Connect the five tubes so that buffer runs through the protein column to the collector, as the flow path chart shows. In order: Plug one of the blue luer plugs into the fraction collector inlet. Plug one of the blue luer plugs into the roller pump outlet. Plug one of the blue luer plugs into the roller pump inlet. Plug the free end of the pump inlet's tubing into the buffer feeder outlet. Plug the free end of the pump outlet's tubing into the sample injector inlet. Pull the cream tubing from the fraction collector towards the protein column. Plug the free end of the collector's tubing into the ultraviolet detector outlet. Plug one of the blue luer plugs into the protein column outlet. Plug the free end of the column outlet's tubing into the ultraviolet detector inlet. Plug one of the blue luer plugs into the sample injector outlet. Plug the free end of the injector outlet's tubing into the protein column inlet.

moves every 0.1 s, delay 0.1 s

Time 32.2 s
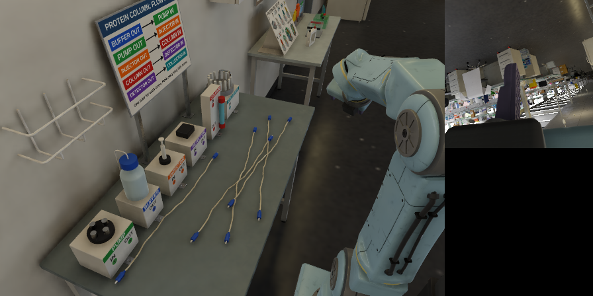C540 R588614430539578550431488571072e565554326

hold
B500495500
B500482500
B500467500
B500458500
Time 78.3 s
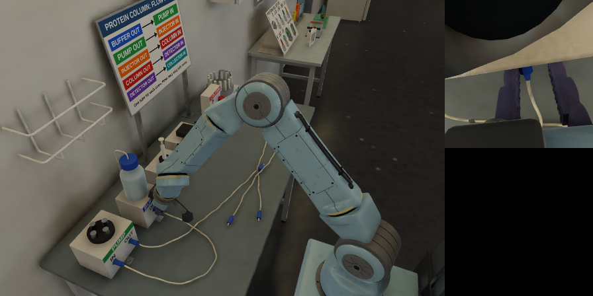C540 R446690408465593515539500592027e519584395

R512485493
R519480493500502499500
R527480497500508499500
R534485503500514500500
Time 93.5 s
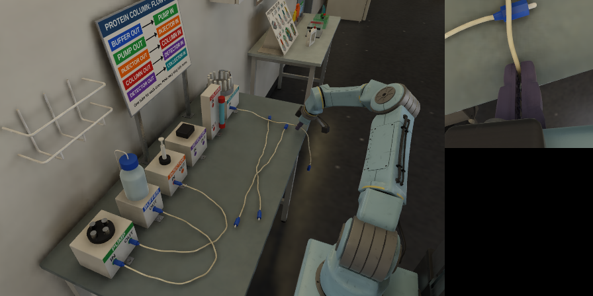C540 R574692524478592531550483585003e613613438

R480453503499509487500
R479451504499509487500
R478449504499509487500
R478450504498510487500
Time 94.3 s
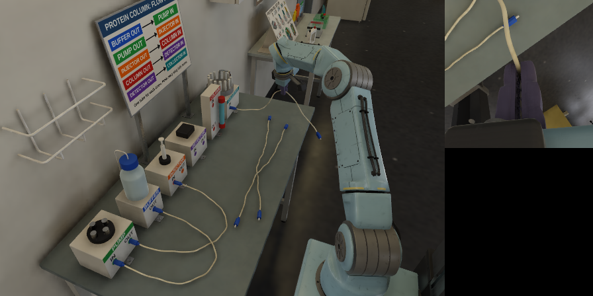C540 R554651525518595526568469567003e574597436

R476484489496522510500e487505503
R474490486497523511500
R474494485498523512500
R474496485498524512500
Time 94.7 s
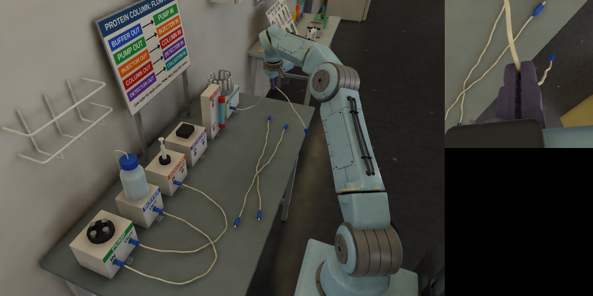C540 R543646519509598517590485540003e569597436

R476497486497524512500
R478498487496523512500
R479500487496523512500
R480500488496523512500
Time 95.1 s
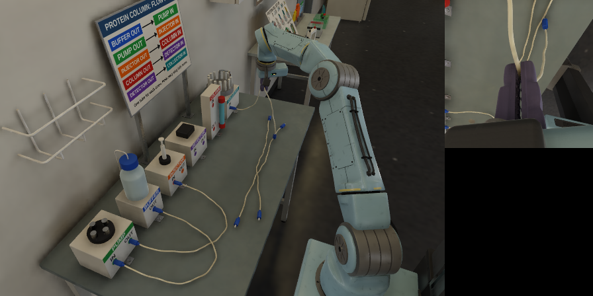C540 R534645514498599511600501510003e569595434

R480501488497523513500
R481503488498523513500e511490493
R484509489499522512500e513489493
R488518491501520510500e511490493
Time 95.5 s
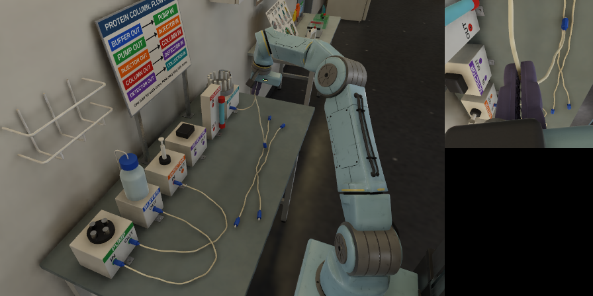C540 R525647508481597512593522471003e572590431

R500533496502514503500e507496497
R512546501503507496500e503504503
R518552504503504493500
R519552504504504492500
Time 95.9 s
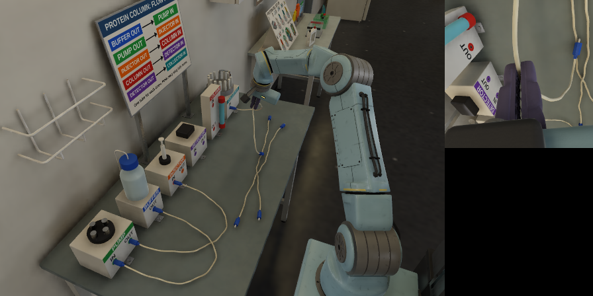C540 R527663508483597518588523459003e574590431

R518552504504504492500
R518551504503504492500
R518549504503504493500
R515543503503504494500e492516511
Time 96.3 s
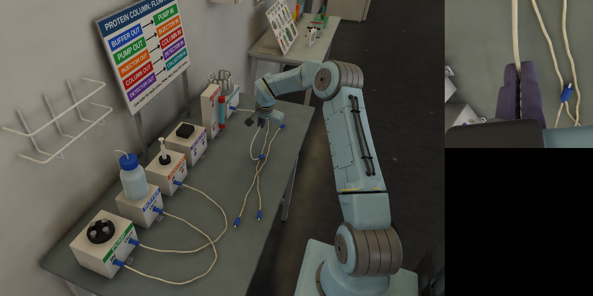C540 R535685510496597523588515454003e571596435

R512532502502503495500
R508520501501501496517
R503509500
hold
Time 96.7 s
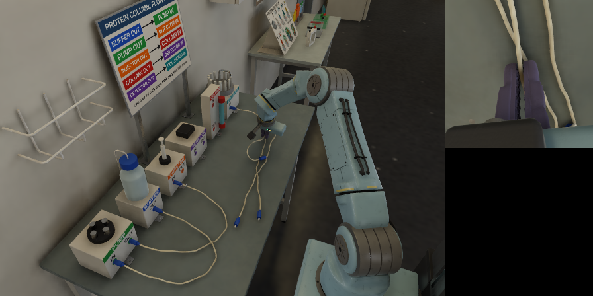C540 R539698511503597526587510452009e568601438

hold
hold
hold
hold
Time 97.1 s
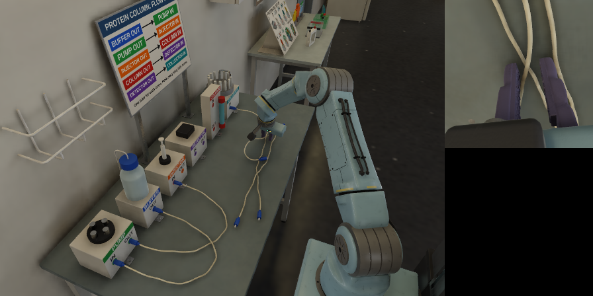C540 R540698511503597526587510452020e568602439

hold
hold
hold
hold
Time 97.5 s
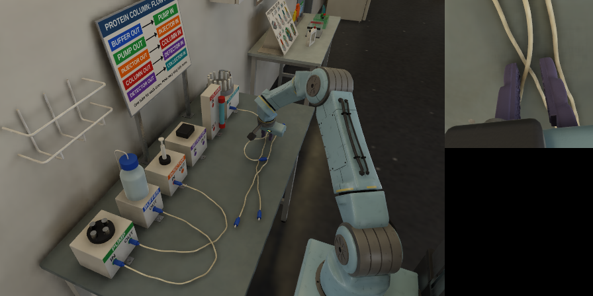C540 R540698511503597526587510452020e568602439

hold
hold
hold
hold
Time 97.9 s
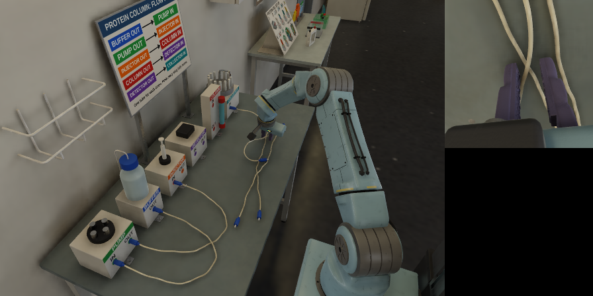C540 R540698511503597526587510452020e568602439

hold
hold
hold
hold
